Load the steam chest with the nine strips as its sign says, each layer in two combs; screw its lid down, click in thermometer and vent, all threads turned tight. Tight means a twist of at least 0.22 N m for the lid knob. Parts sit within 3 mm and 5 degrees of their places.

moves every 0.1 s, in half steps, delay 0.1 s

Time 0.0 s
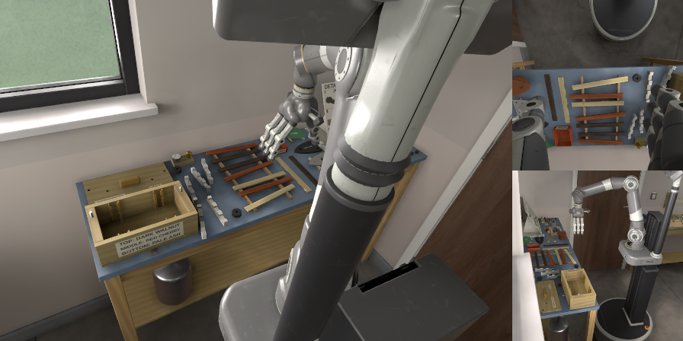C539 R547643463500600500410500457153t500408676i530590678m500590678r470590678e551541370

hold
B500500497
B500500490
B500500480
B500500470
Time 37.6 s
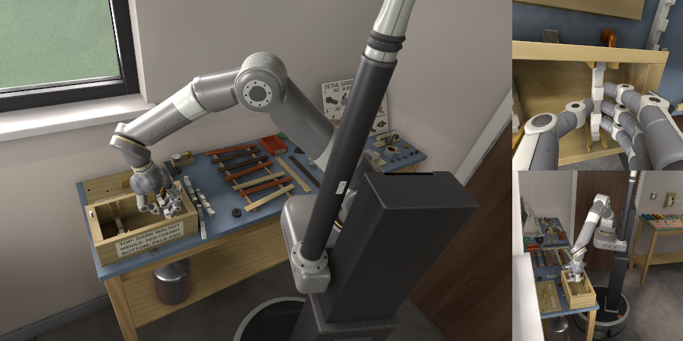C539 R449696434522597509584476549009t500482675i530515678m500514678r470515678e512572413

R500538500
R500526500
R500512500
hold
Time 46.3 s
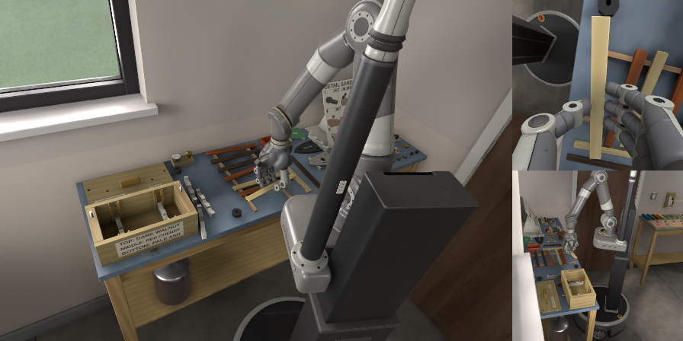C539 R538694471502600498435502576018t500478675i530519678m500519678r470520678e572542431

R457478483506466503500
R455482484506464503500
R454486482506464503500
R454488482506464503500
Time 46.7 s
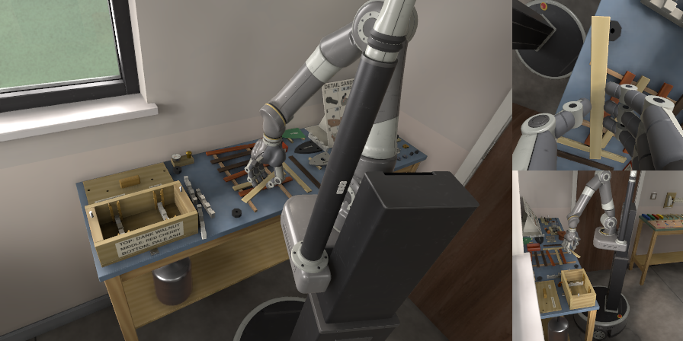C539 R529688468499600503418497558018t500478675i530519678m500519678r470520678e573540425

R454490482508464502500
R454490482508464502500
R454492482507464501500
R455492484507464501500
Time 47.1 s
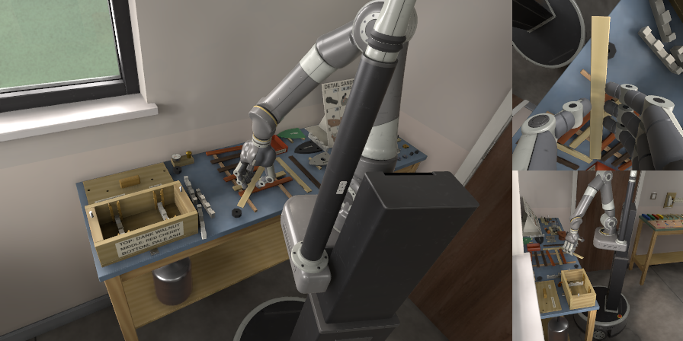C539 R519686464496600508406493533018t500478675i530519678m500519678r470520678e572540422

R455492484508464502500
R454490482508464502500
R456490481509464500500
R454490482511464499500
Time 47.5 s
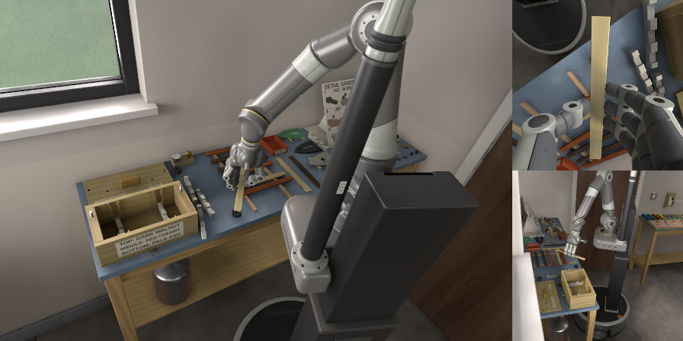C539 R509684460492599513400492505018t500478675i530519678m500519678r470520678e570540421

R454492482511464499500
R454492482509464500500
R455490484510466497500
R457490483510466497500
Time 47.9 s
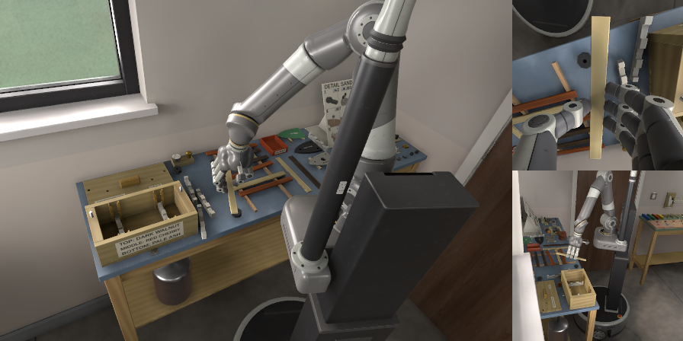C539 R497682456489598518404494474018t500478675i530519678m500519678r470520678e566541421

R454490482511464499500
R454492482512464498500
R454492482512466496500
R454490482512466496500
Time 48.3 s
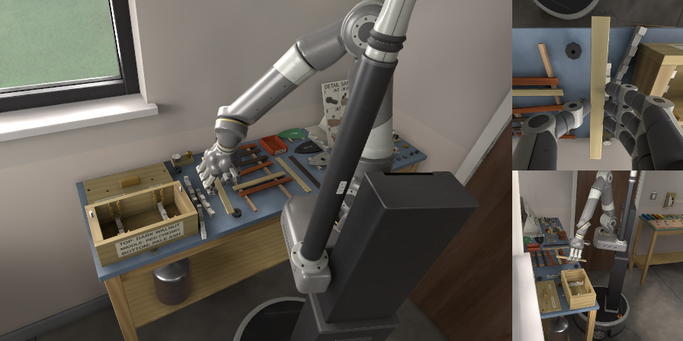C539 R488680453486596523413499451018t500478675i530519678m500519678r470520678e563541421

R455490484513464495500
R457490483513464495500
R456492481512466493500
R454490482512466493500
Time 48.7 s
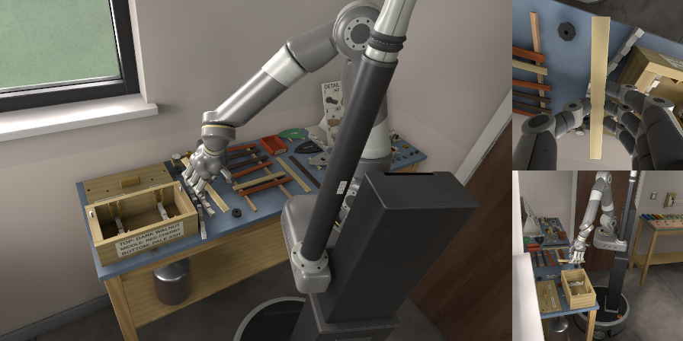C539 R478678449484595528429508430018t500478675i530519678m500519678r470520678e559543421

R454490482513466495500
R454490482513466495500
R455492484514468492500
R455492484514468492500
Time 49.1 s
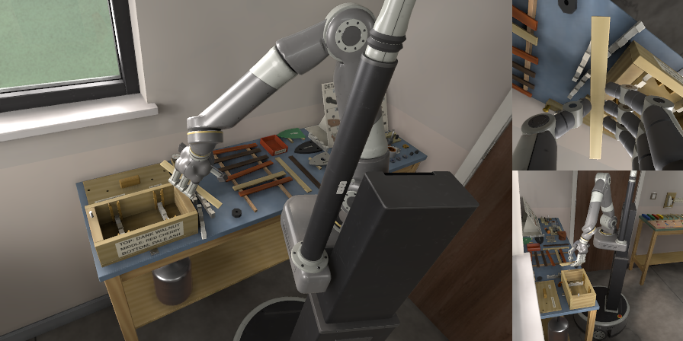C539 R468676445480593532450519416018t500478675i530519678m500519678r470520678e554545422

R454490482514466492500
R456490481514466492500
R454490482516468491500
R455492484515468490500
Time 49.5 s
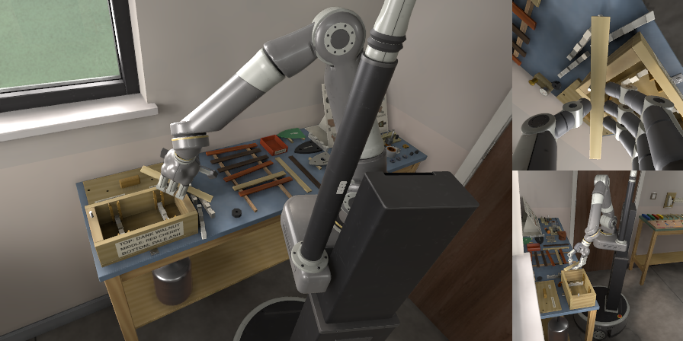C539 R458674441478590537474531408018t500478675i530519678m500519678r470520678e548547422

R454492482515468490500
R457490483516468491500
R456492481516468491500
R454494482517468489500
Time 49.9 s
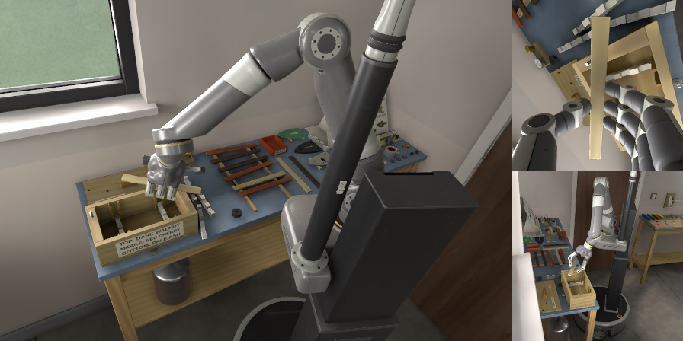C539 R447672437475588541500543409018t500478675i530519678m500519678r470520678e541550421

R454498482517470489500
R454500482517470489500
R457508483517470489500
R460518485515472490500
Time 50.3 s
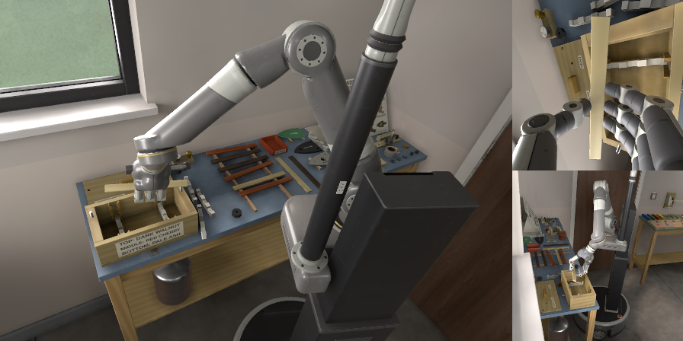C539 R437672433473585546525552418018t500478675i530519678m500519678r470520678e534555420

R472532490510482493500
R487538493505490497500
R496526497
hold
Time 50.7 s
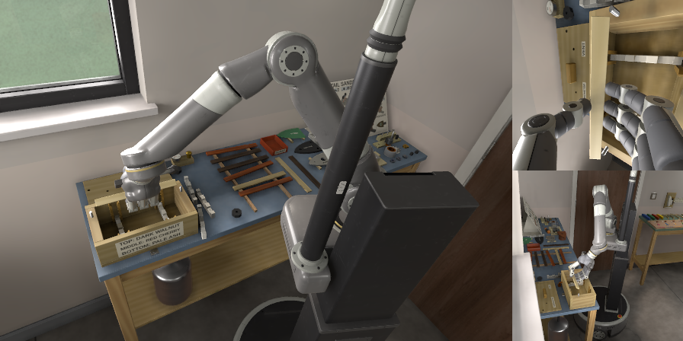C539 R431679431471583548540556428018t500478675i530519678m500519678r470520678e525560419

R502500499500500500500m500496499r500495498
hold
R500504500
R499522503504500503500
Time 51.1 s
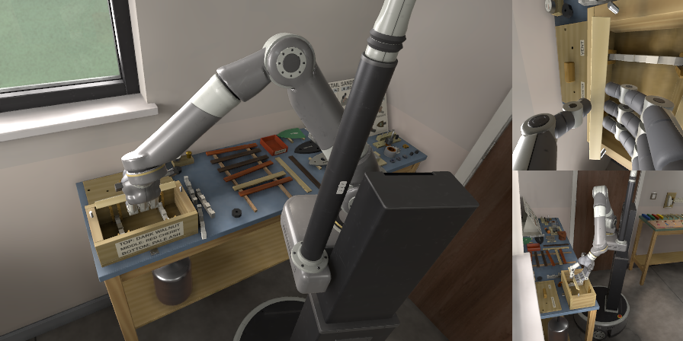C539 R431679431471582549540557428018t500478675i530519678m500519678r470519678e525561419

R499544503506500503500
R497560504509500504500
R497564504509500504500
R498558505506498503500
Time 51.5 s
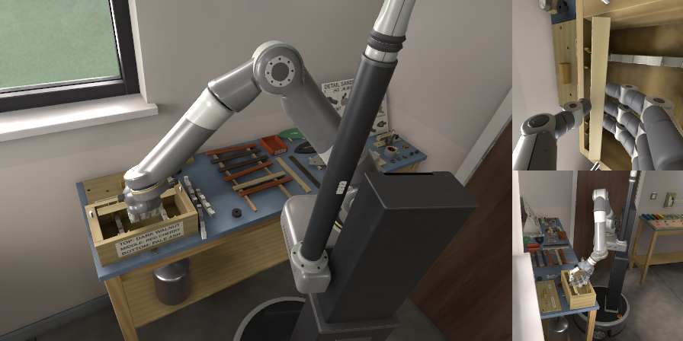C539 R430689432469579553539561431018t500478676i530519678m500519678r470519678e520565417

R497548506
R498538508
R497534506
R497526504
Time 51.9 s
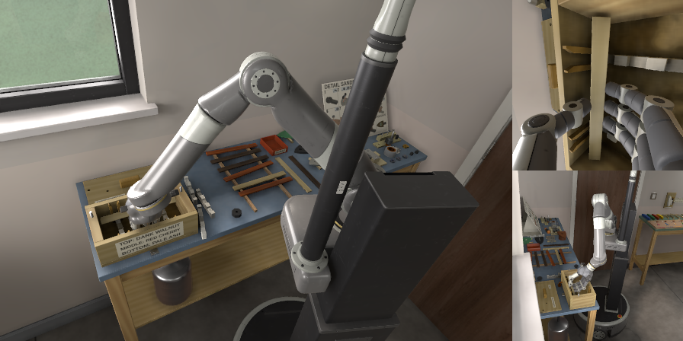C539 R429700433468578554538563432018t500478676i530519678m500519678r470519678e514571416

R501518502497500499500
R501512502491502496500
R501510502487500493500
hold
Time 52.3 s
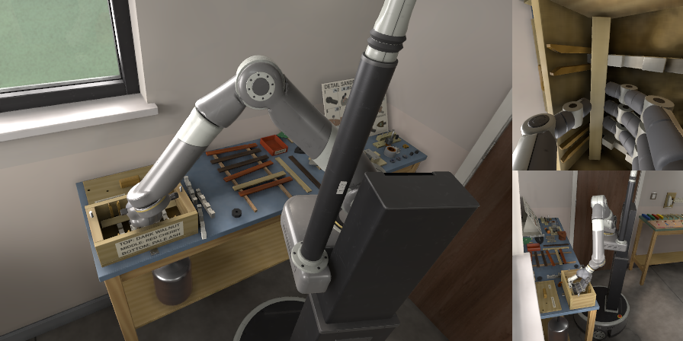C539 R429704433470581550540558429018t500478675i530519678m500519678r470519678e512574419

R500500500496500497500
R500500500
hold
Rt500505499i500496499m500496499r500497499
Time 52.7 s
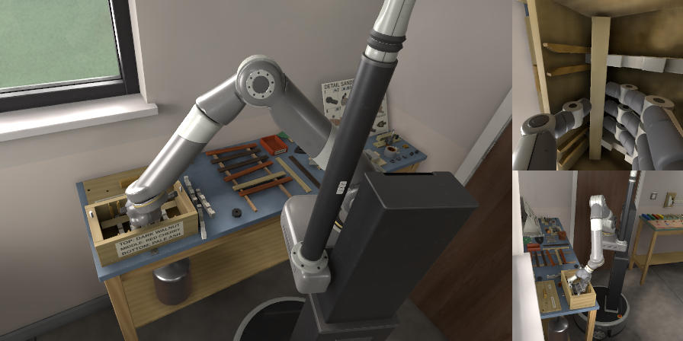C539 R429704433471582549540557428018t500478675i530519678m500519678r470520678e512574420

Rt500502500i500499500m500499500r500499500
R502502499t500499500i500501500m500501500r500501500
R502502499t500498500i500502500m500502500r500502500
R502500499t500497500i500504500m500504500r500503500
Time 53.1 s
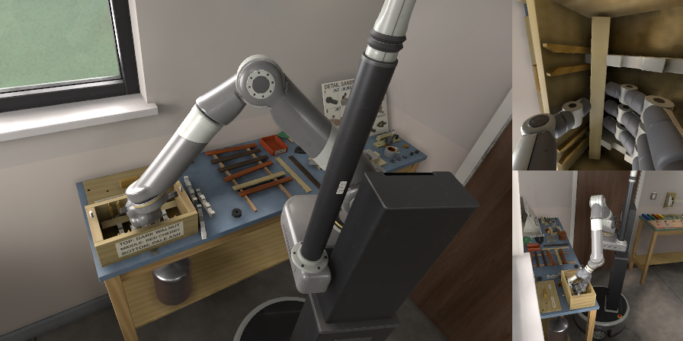C539 R429704433471582549540557428020t500477676i530520678m500520678r470520678e512574420

R502498499i500503500m500503500
R502494499
R501490497t500498500
R503488496
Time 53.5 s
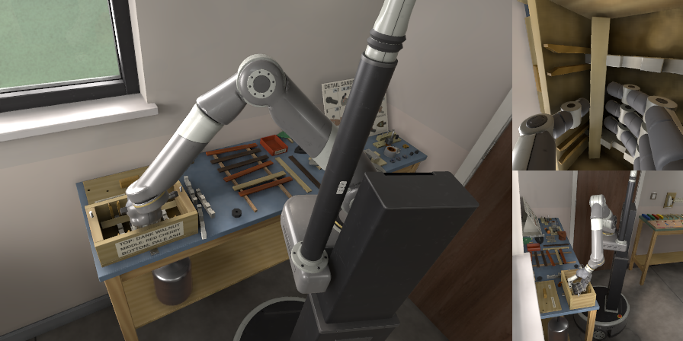C539 R430703433471582549540557428025t500476676i530523678m500523678r470523678e513573419

hold
R501496497i500501500m500501500
Rr500501500
hold
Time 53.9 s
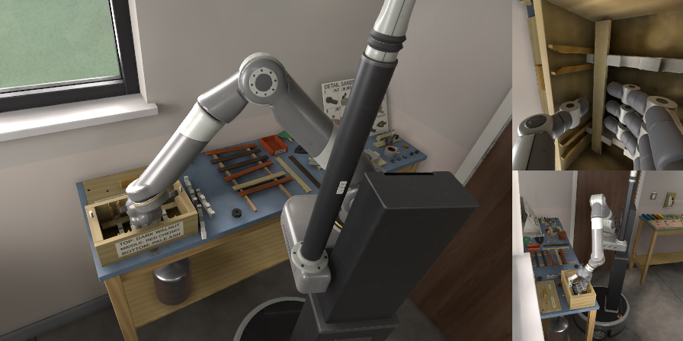C539 R430702432471582549540557428026t500474676i530523678m500523678r470523678e514572419

R500496500
R500478500
R500454500
R502438499
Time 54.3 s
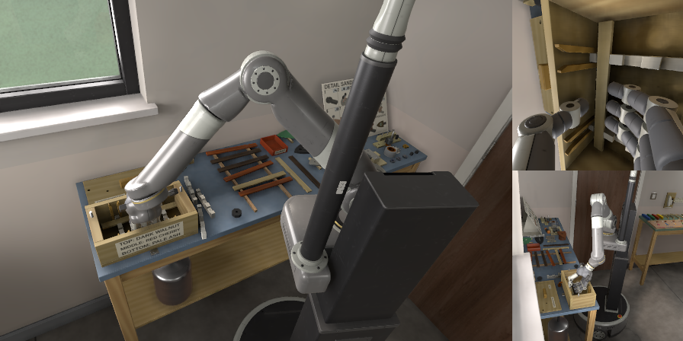C539 R430699432471582549540557428027t500474676i530524678m500524678r470524678e514571419

R503430501
R502426504
R501426502
R508422502496506502500
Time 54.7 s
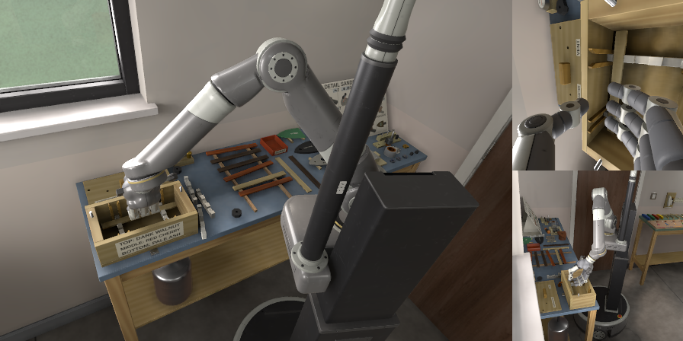C539 R430683432471582548541557428027t500474676i530524678m500524678r470524678e522563419

R517424507494514506500
R531450511489522508500
R540480515483528511500
R543498516483532514500
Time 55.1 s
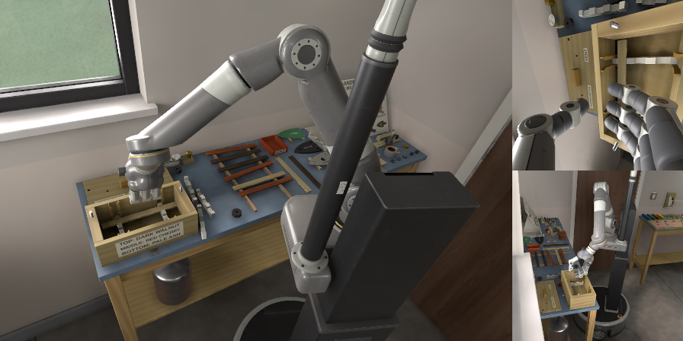C539 R435670434472584546528553420027t500474676i530524678m500524678r470524678e532556419

R543504513484532513500
R543506513485532510500
R544510515483532511500
R543510517483532511500
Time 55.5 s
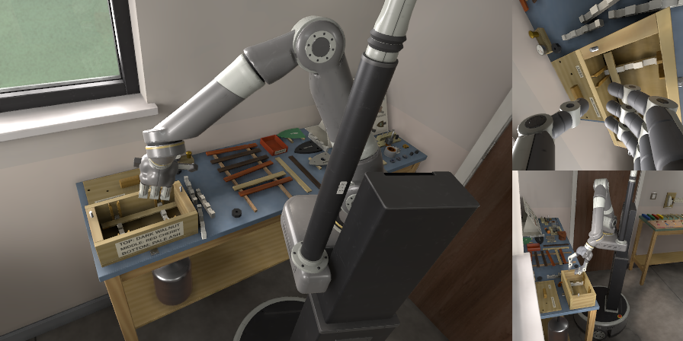C539 R444671437475587542502544410027t500474676i530524678m500524678r470524678e539551420

R544512515485534510500
R543512513484534509500
R543512513484532509500
R543510517485534510500
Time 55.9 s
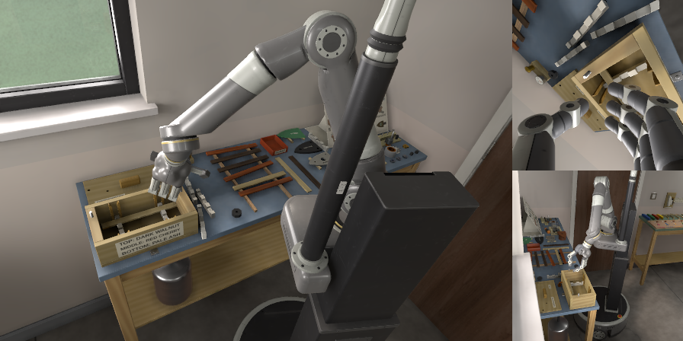C539 R454674440478590538476532408027t500474676i530524678m500524678r470524678e544549421

R545512516484534509500
R543512516486534508500
R541512517486534508500
R542512518486534508500
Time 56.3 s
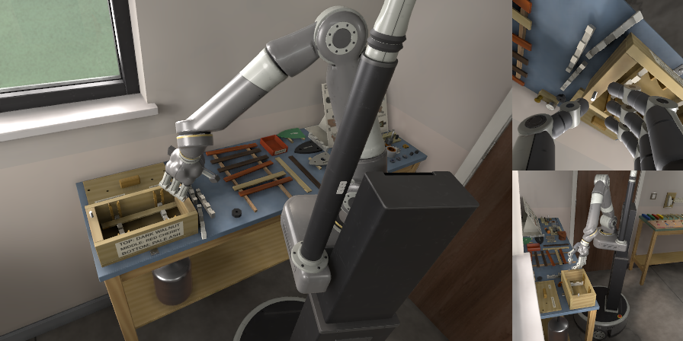C539 R464677443480592533451520415027t500474676i530524678m500524678r470524678e550546422

R541510521486534508500
R541512521487534505500
R539512522487536505500
R537512523488536507500
